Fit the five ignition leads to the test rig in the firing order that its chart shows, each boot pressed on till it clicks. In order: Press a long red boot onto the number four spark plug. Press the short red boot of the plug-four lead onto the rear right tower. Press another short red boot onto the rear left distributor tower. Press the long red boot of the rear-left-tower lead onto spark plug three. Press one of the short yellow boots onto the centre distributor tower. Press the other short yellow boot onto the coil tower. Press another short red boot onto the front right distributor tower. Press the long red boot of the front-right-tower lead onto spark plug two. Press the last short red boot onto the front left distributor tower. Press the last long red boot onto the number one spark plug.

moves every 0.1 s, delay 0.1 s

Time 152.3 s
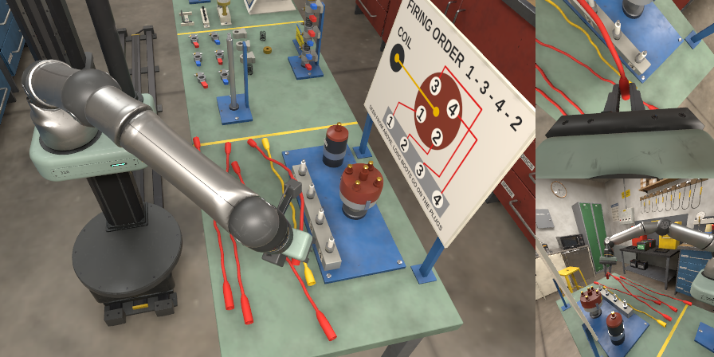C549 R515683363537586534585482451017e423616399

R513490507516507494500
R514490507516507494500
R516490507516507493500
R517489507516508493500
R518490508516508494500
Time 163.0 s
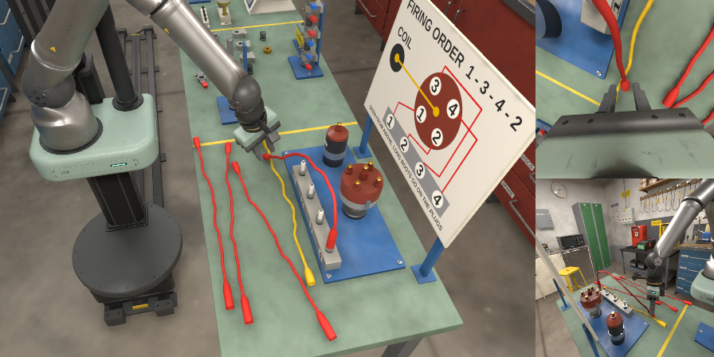C549 R499702448521597514426526438030e424581454

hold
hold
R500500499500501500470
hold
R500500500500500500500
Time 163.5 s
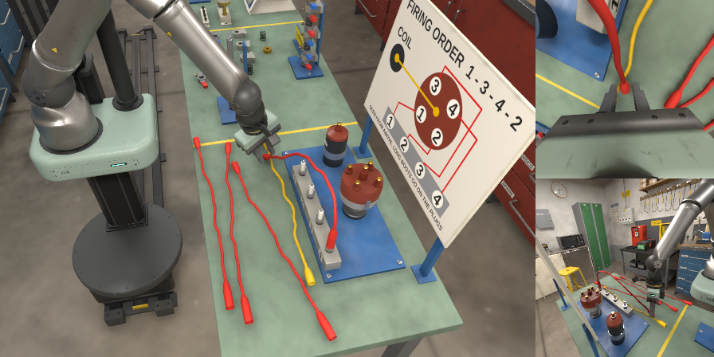C549 R499703448522597514426526438017e425582454

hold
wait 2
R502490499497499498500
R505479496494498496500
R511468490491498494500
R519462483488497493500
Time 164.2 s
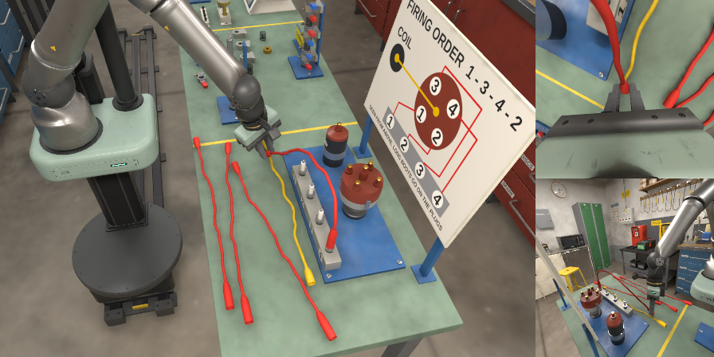C549 R500699447524596510427525436017e422580456

R525459479486496492500
R529460476485496490500
R532461474485497490500
R533462473485497490500
R533463473484496490500
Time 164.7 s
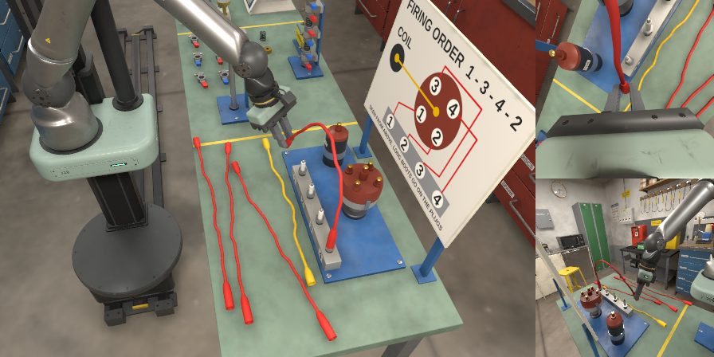C549 R513677435539591488435518426017e417576463

R534463473484496490500
R535463473486496491500
R536466472487497491500
R537470471488497492500
R539478473490497494500
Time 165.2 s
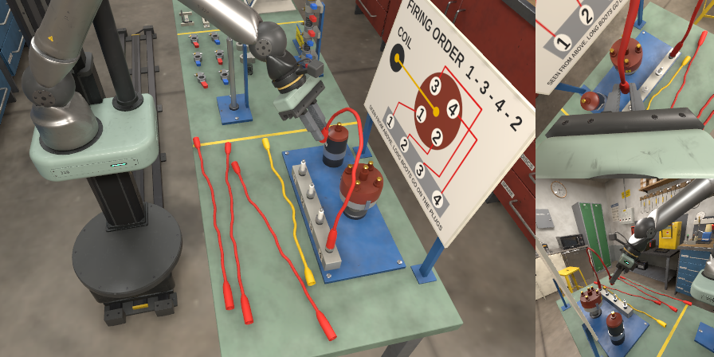C549 R532657419554577467443506418017e421578466

R540495471494499496500
R540513473
R536523477499500499500
R530525481
R522522487
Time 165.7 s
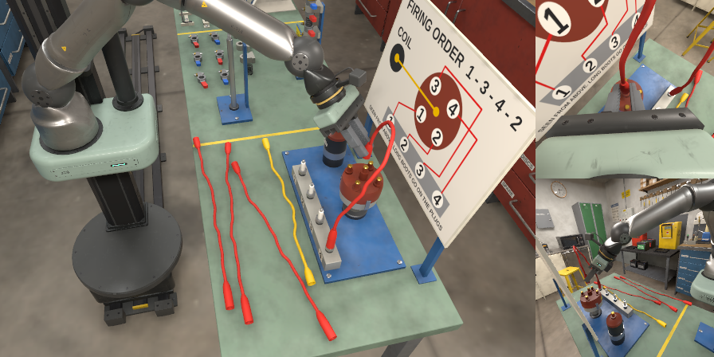C549 R553657404559571461445500417017e436592458

R514517490
R507508496
R502503499
hold
R499500500
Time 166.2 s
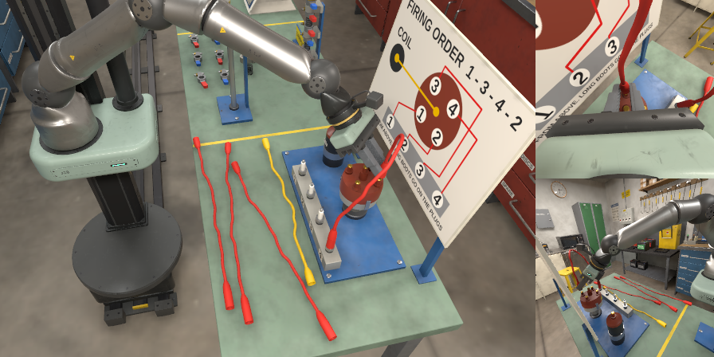C549 R560664400560570461445500416017e443601454

hold
hold
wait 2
R500504500
R501508501
R501511501499499499500
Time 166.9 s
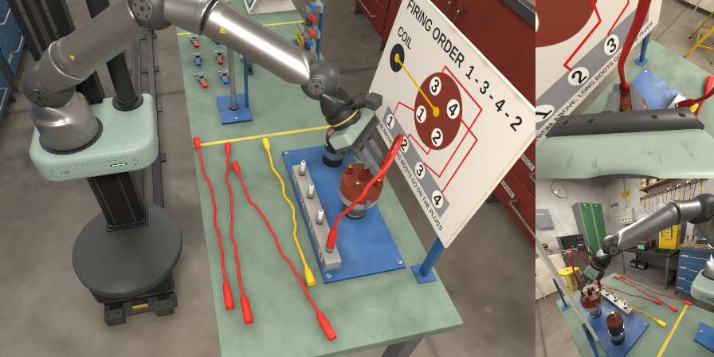C549 R560665400560570461445501417017e443601454

R500512500
R500513500500500500500
R500517500
R500522500
R500519500
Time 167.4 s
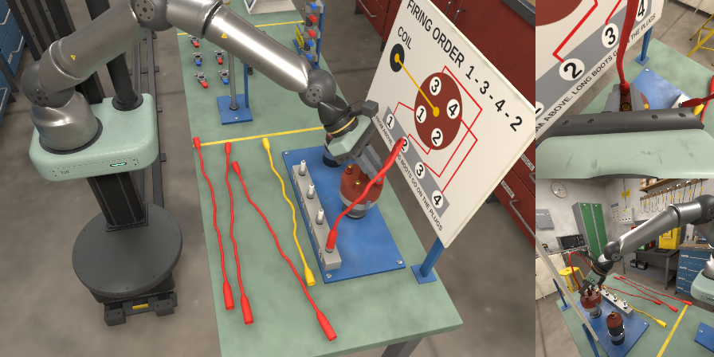C549 R560669400561568460445501416017e444602455

R500519500
R500517500
R500510500
R500506500
R500502500
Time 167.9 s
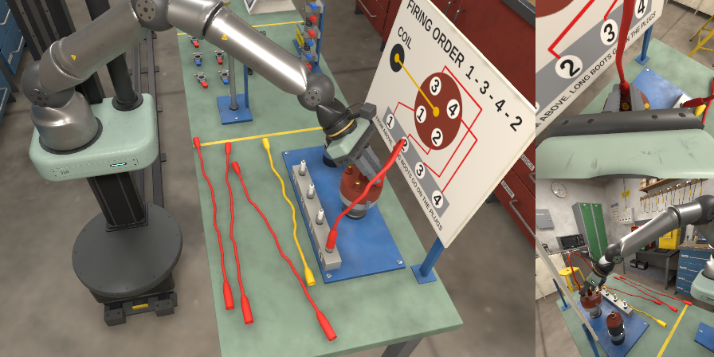C549 R560671400562568460445501416017e444602455

R500498500
R500497500
hold
hold
R500500500
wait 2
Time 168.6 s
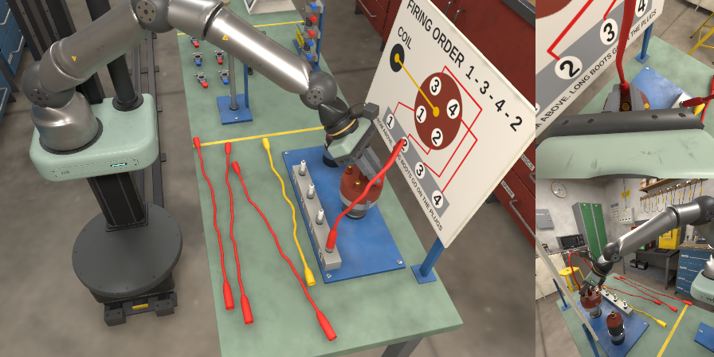C549 R560671400560570461445501416017e444603454

hold
R500500500500500500510
R500500500500500500508
hold
hold
R497498502501501501500
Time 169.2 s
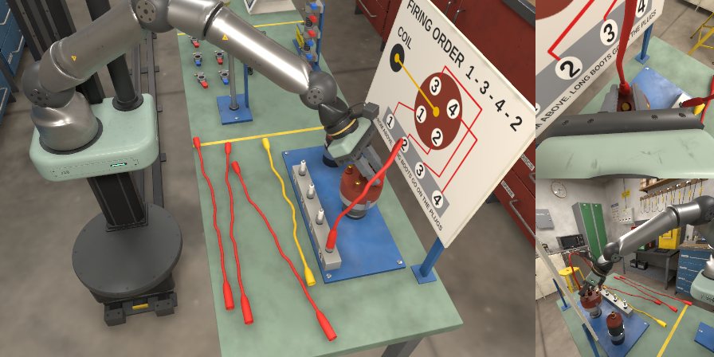C549 R560670400560570461445501416025e444602454

R491492505502502502500
R482486511505503503500
R471483517508505504500
R463483521510507506500
R459487524512508508500
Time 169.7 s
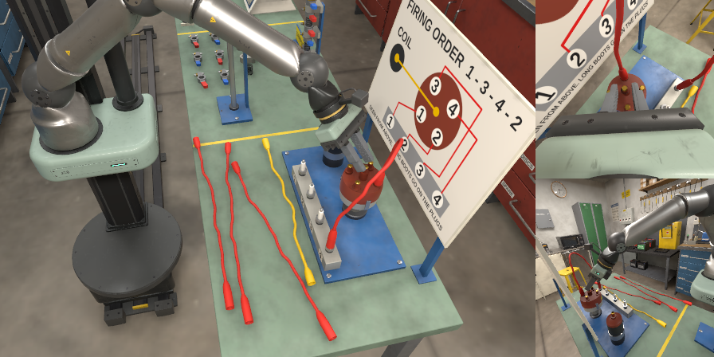C549 R550664406554576464440505420025e438595457

R457493523513509509520
R458499523514510509500
R459504523514510509500
R460508521514509509500
R460509520514509509500
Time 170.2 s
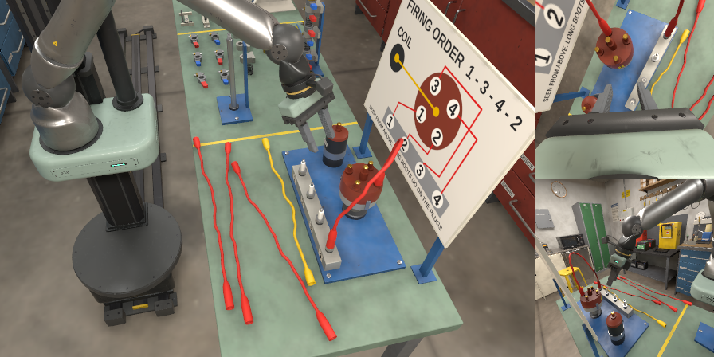C549 R528662419537590477426514434045e426582461

R459511520514510509500
R459512520514510509500
R459512520514509509500
R458513521514509509500
R458515522514510509500
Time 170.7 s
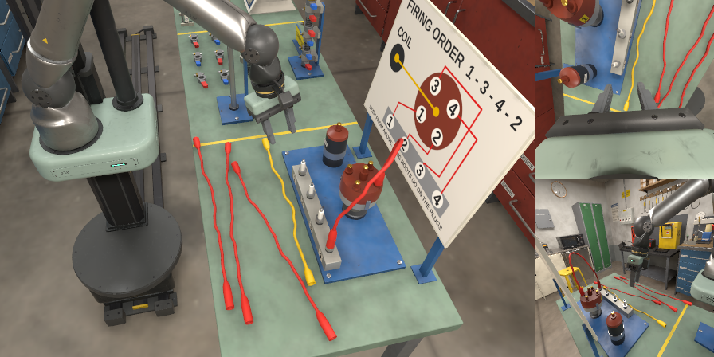C549 R506668431521598497414517453045e416576460

R458516523514509509500
R458518524514509509500
R459520525514509509500
R463523525514509509500
R469524523514510509500e503502498
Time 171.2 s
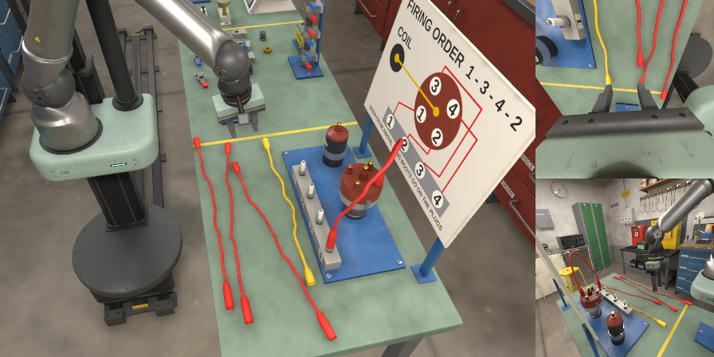C549 R483678445507597521405513473045e408571458

R476525521514510509500
R483525517513509508500
R488522512512508507500
R493518510511507506500
R497514507508505505500
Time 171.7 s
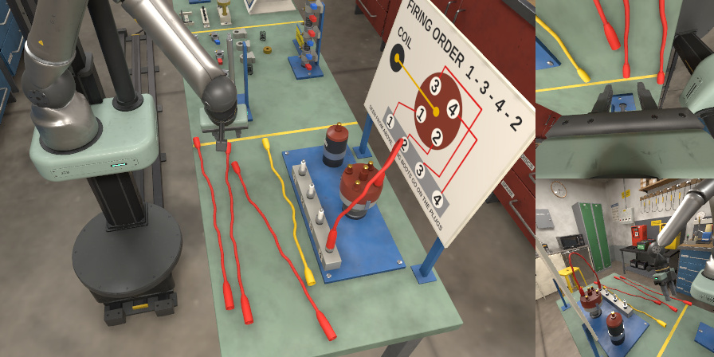C549 R473691455500590544400503492045e413574455

R499508503505503503500
R500503501
hold
hold
hold
R499510501500500501486
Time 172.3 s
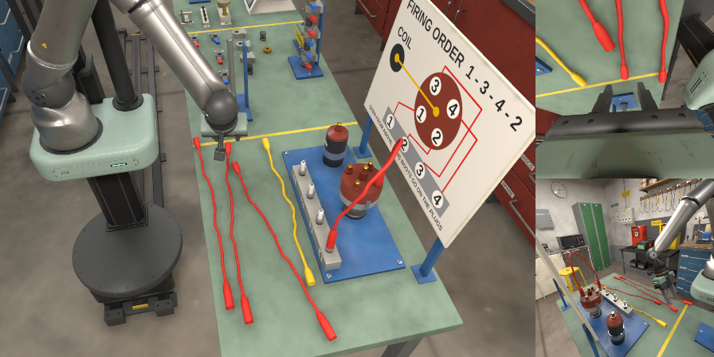C549 R473694456498587550400500496045e417577453

R499519503
R500520503
R500517503
R500515502
R500512502
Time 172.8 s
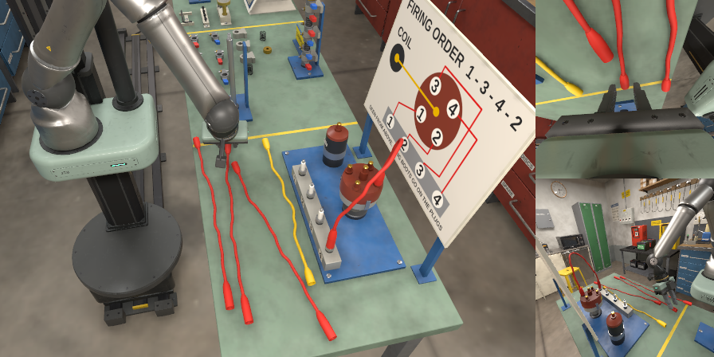C549 R473702458497587550400499496031e422581451

R499506501
hold
R500500500
R500500500501500500470
hold
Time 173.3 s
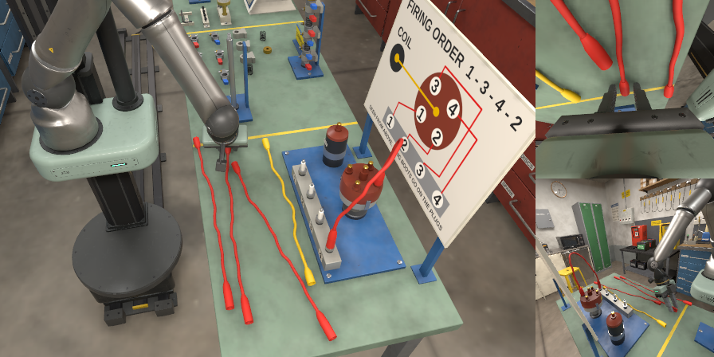C549 R472705458498587550400499496031e424582451

R500500500
hold
hold
hold
R501495499496499498500
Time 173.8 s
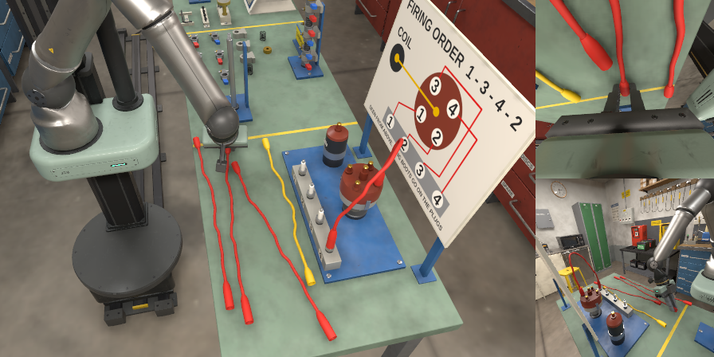C549 R472705458498586551400499496017e424582450

R503490497493498497500
R507486495489496496500
R511485493486495494500
R515484490484494493500
R519484489484494493500
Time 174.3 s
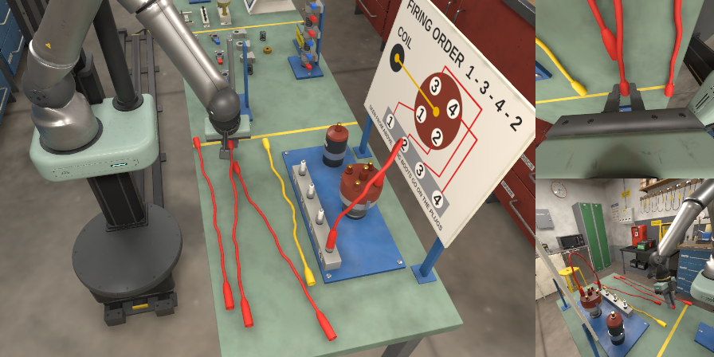C549 R475700456501593536401505491017e419578456

R523485488483494493500
R524486487483494493500e495497520
R526487486483494493500e498499520
R526488486483493493500e500501518
R528488485483493492500e502502518
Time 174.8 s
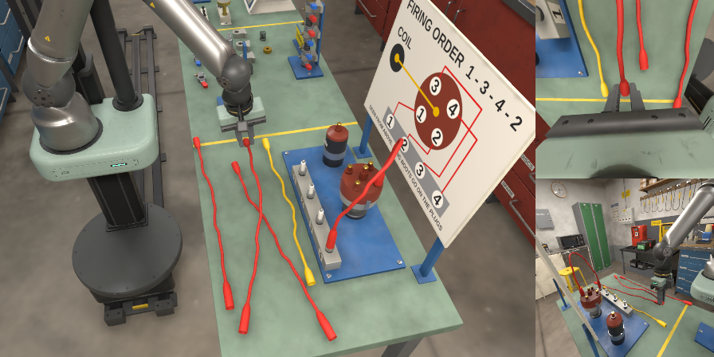C549 R487692449510599506404511476017e415575466

R529488485483494492500
R529487485483494493500
R531486485483494493500
R534486484483494492500
R537484483483494492500
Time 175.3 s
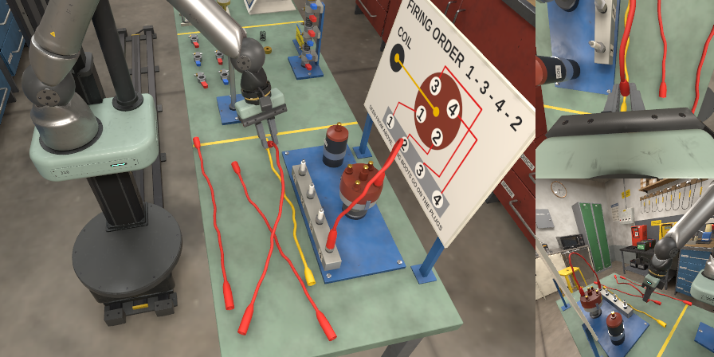C549 R503685440524594477409513460017e418578476

R541481481483494493500
R546480479483494493500
R549479478484494492500
R550478477483493492500
R550478476483493492500
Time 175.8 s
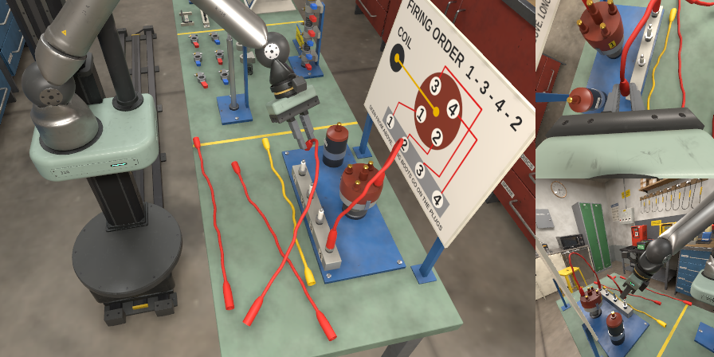C549 R527674429539579453416510447017e428587484

R549480477483494492500
R546483476484494493500
R542488477486495494500
R532494480489496495500
R520499486492497496500
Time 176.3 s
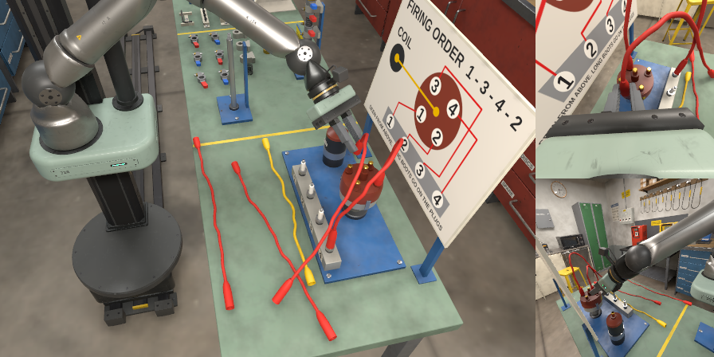C549 R552664415554557438424502436017e442603486

R509500491
hold
hold
hold
hold
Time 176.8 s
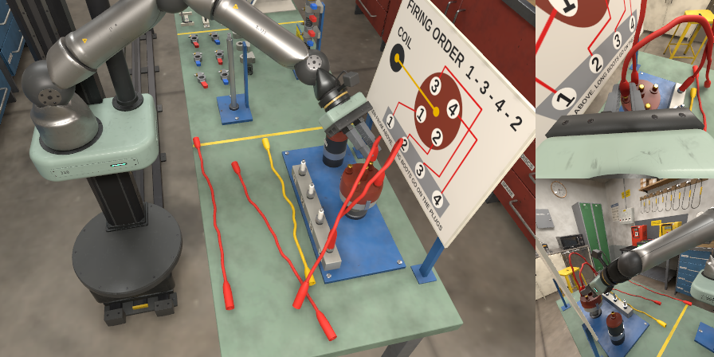C549 R557664411557551435425499433017e445608486

hold
R500505500
R501509500499500500500
R501511500
R500512500
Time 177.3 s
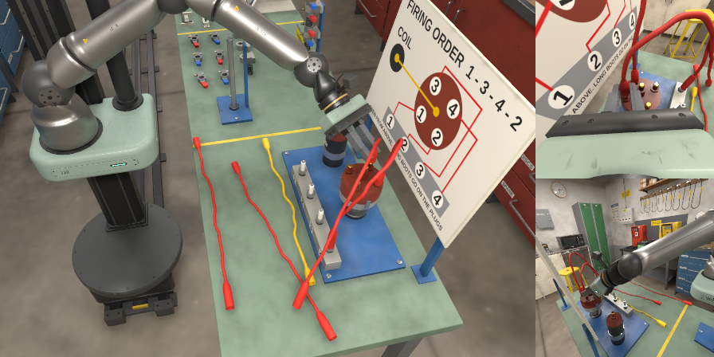C549 R557666411557550435425499434017e446610487

R500512500
R500516500
R500516499
R501517499
R501516499
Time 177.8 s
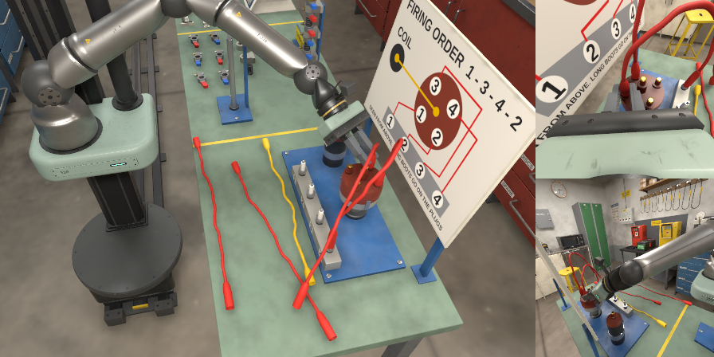C549 R557670412558549435425500433017e447613489

hold
R501509499
R501505499
R501501499
R501498499
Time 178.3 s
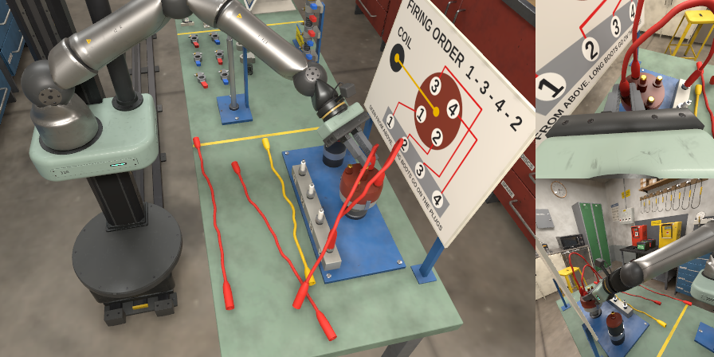C549 R557671412558549435425499434017e447614489

R501497499
hold
hold
hold
R500500500500500500500
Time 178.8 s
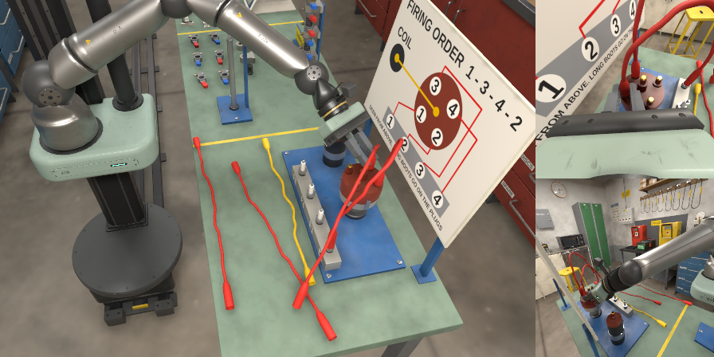C549 R557671411557551435425499434017e447613488

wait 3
R500500500500500500510
R500500500500500500507
hold
hold
R497498502500499501500
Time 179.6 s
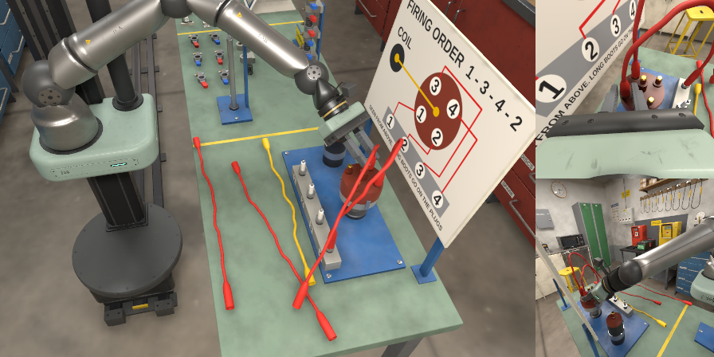C549 R557671412557551435425499434024e447612488

R491493508499497503500
R482489512499494505500
R473488510498491509500
R467490500498489512500
R466496486498487513500
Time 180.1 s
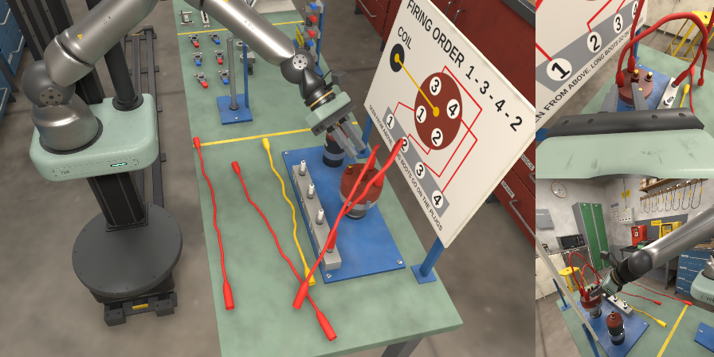C549 R548666416558556440434490426024e440602489

R468501472498487514520
R470506461498487514500
R473509456498487514500
R476510455498487514500
R480510456498487514500
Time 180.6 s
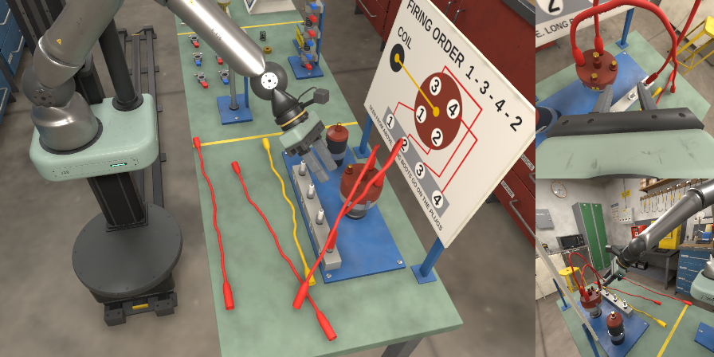C549 R531669398555568452459472413044e429585465

R482511456498487514500
R483514455498486514500
R483517454498486514500
R484519452498487513500
R485520452498487513500
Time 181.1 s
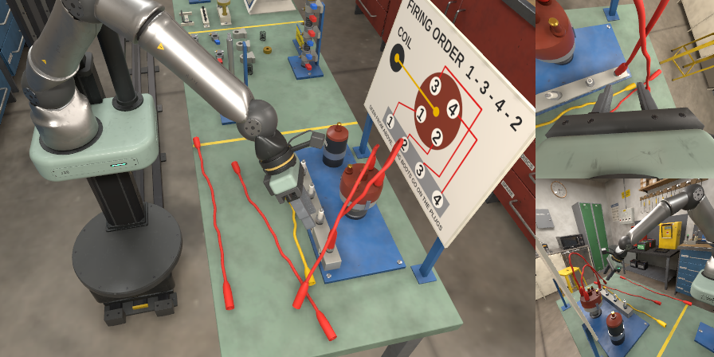C549 R521676373546580462491462408044e422586433

R486521454497487514500
R489521461497487514500
R493520469498487513500
R495518477498488512500
R497515486498490511500
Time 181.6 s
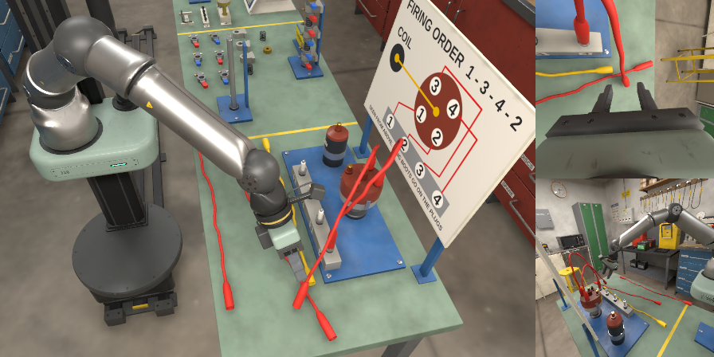C549 R514687352532589469523461411044e421599412

R500510493498493508500
R501506497498495505500
hold
R500501500
hold
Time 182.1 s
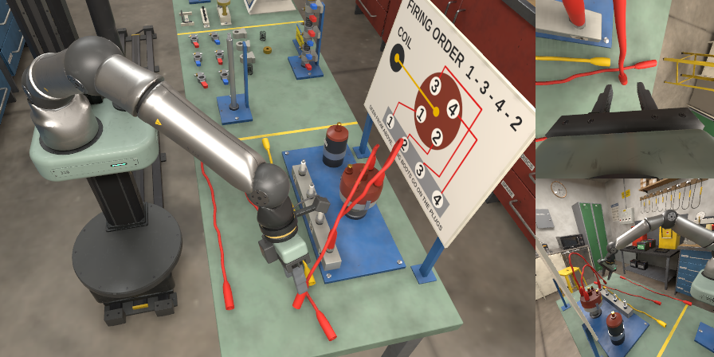C549 R514691349526592470537462415044e424606408

R500500500
R501503500500500500486
R503510498
R504516497
R504517496
R504514496
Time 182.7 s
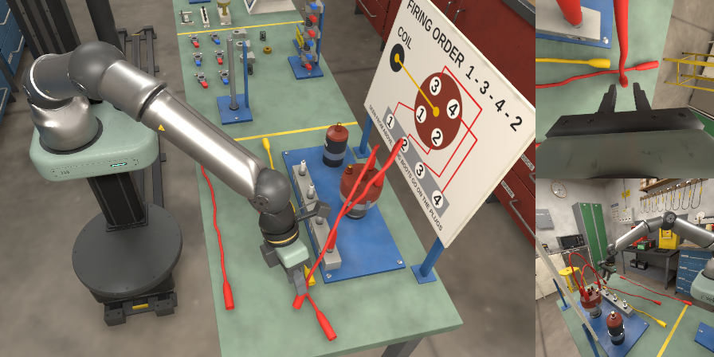C549 R515695348525592470537462415030e426608407

R503512497
R502509498
hold
hold
R500500500501500500470
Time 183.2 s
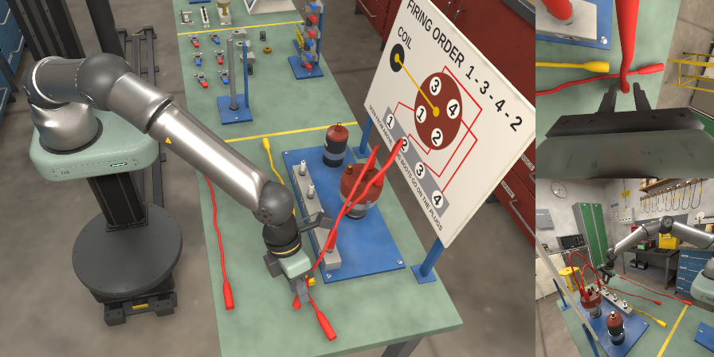C549 R516701347526592470537462415030e428613406

hold
hold
hold
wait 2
R500491501501501499500
R499481504503503497500
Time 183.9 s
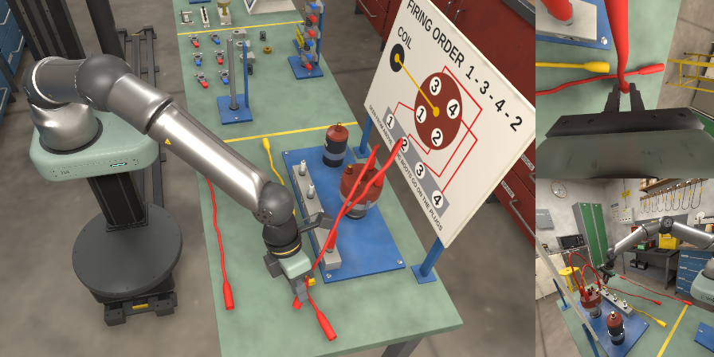C549 R516701347526592471537463415016e428613405

R498471512507504494500
R497467520510505492500
R495466528512506491500
R495469536513506490500
R500474542513506491500
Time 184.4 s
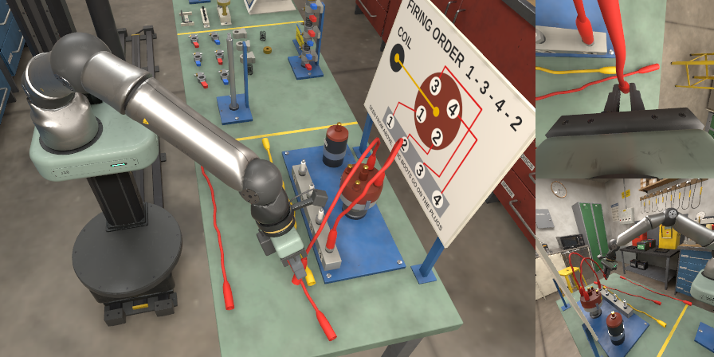C549 R515686355535592481525471408016e419602406

R506479547513506491500
R513484549512506491500
R517487548512506491500
R521493543512505491500
R522497533511505492500
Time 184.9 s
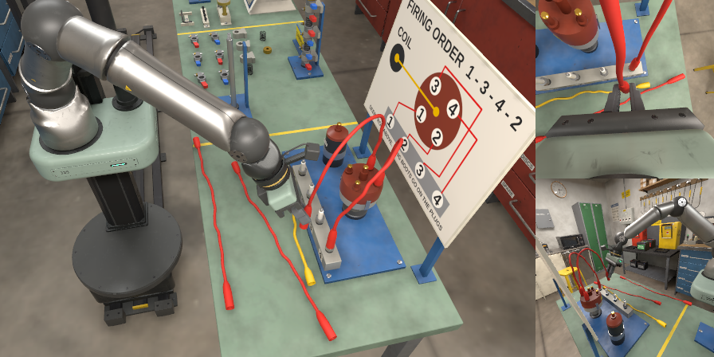C549 R520675381550586496510490401016e412591412

R519501520508504494500
R515503509505503496500
R507502503503501497500
R502500501
hold
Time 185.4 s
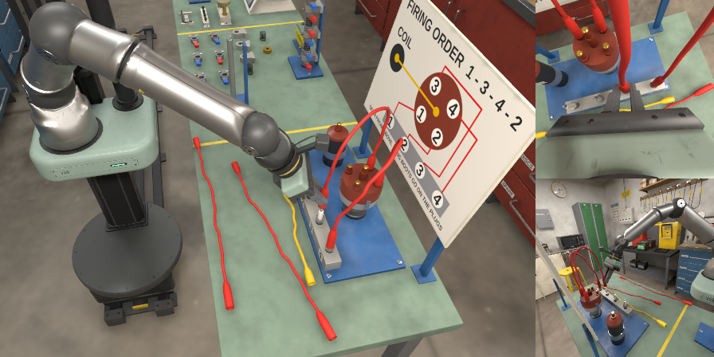C549 R529675390559581503503502400016e414593411

hold
hold
R500500500
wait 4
R500504500500500501500
R500509500
R501511500
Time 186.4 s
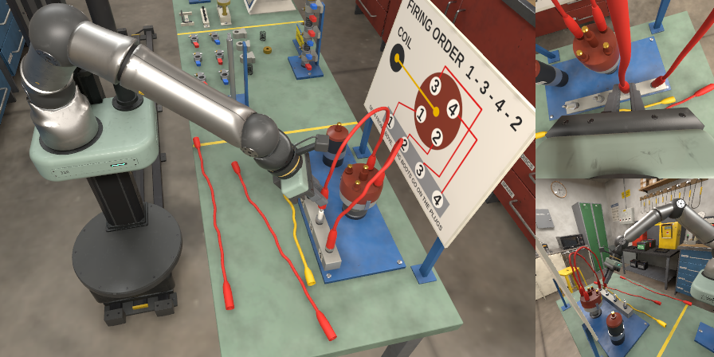C549 R529676390559581504503502400016e414593411

R500511500
R500511500
R500511500
R500511501
R500511501
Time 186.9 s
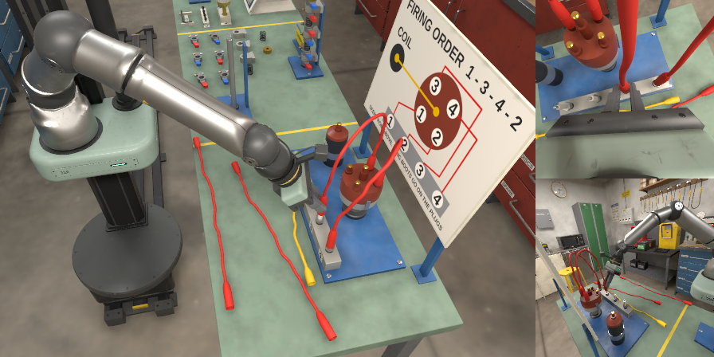C549 R529682390559581504503502400016e416596410

R500513500
R500514500
R500515500
R501518500
R501513500
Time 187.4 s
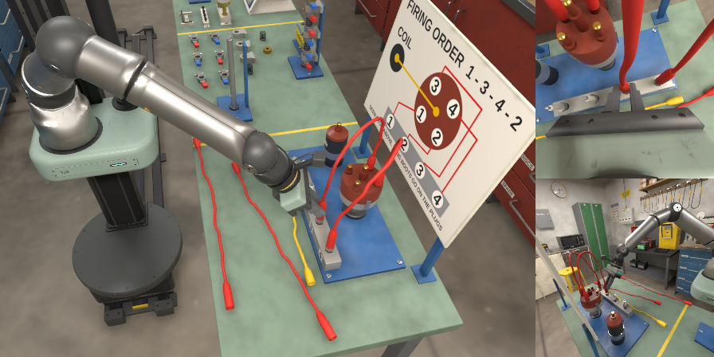C549 R529686390560580503503502400016e416597408

hold
R501508500
R501504500
R501501500
R500498500
R500497500499500501500
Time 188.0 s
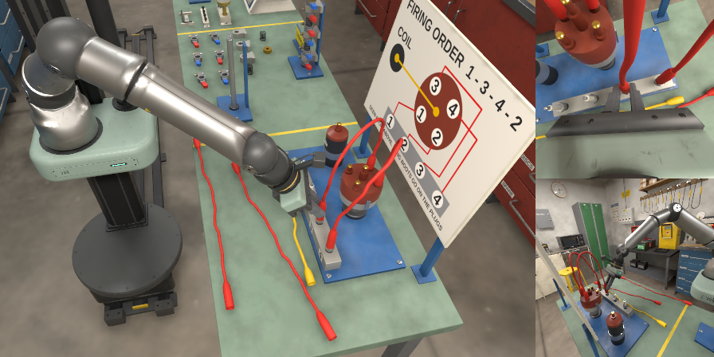C549 R529686390559581504503502400016e416598408

hold
hold
R500500500
hold
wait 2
R500500500500500500510
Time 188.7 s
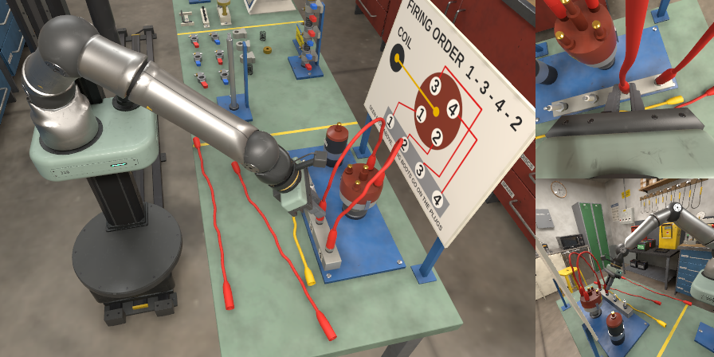C549 R529686390558581503503502400016e417597409

R500500500500500500508
hold
hold
R497498500501501501500
R492492500502503503500
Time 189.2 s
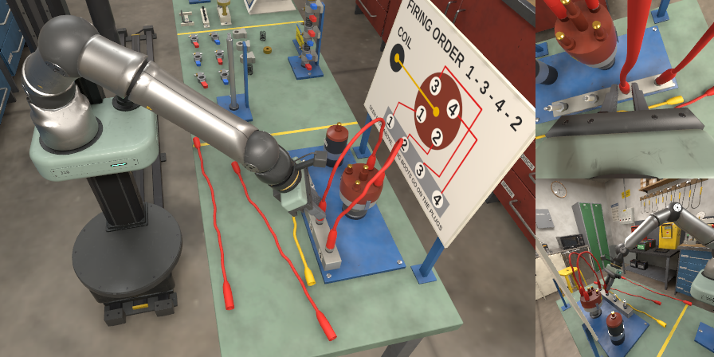C549 R529686390558581503503502400024e417597409

R486487502503506505500
R479484506505508507500
R474484512507510509500
R473487520507512510500
R476491530507513511500
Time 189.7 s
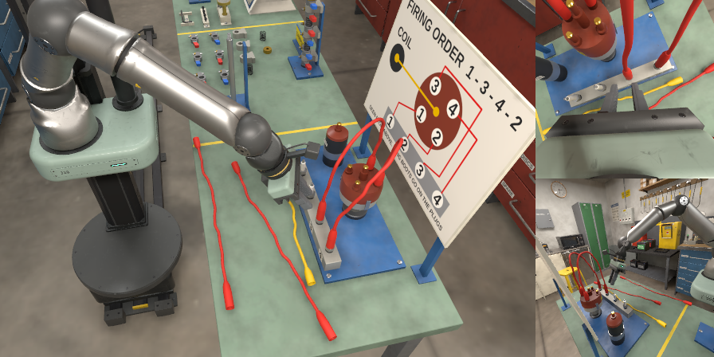C549 R520679393550586503490509401024e413589415

R478495536507513511500
R481499540508512511520
R484502543508512511500
R487504543507512511500
R489505541507513511500
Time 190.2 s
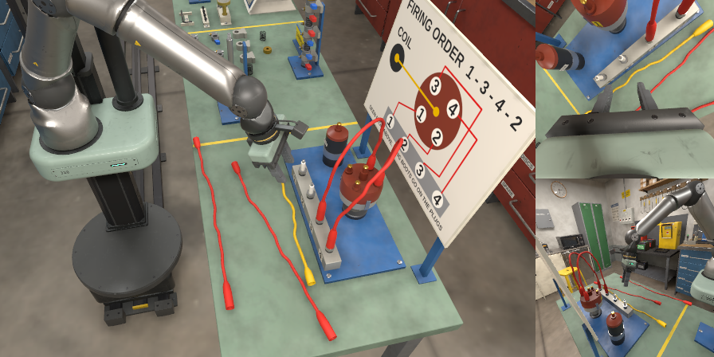C549 R509677413534594506464519409044e412580430

R491506539508513511500
R493507538508512511500
R493507537507512511500
R493507535507512510500
R494508532508512510500
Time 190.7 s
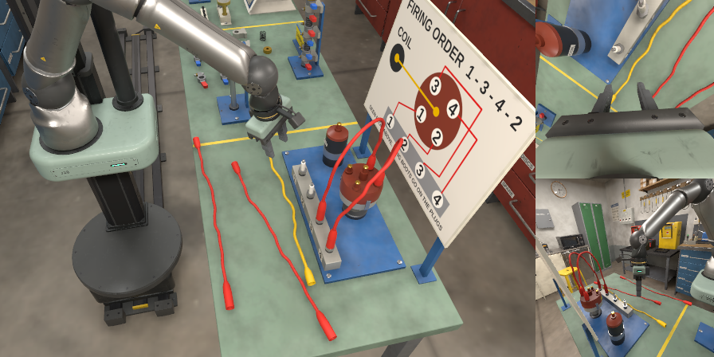C549 R505680435516598514439521424044e417580439

R494510529508513511500
R494510527508513511500
R494510524508512510500
R495511520508512510500
R496511518507512511500
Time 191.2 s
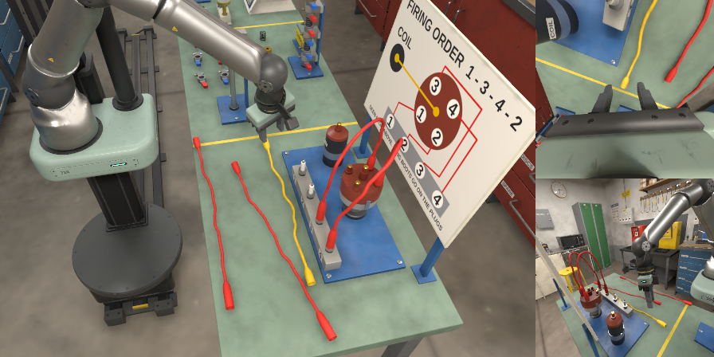C549 R502685451503596527419518444044e423583441

R496511515507512511500
R496511512508513510500
R496511509508513510500
R497510507507511509500
R499509505506509508500
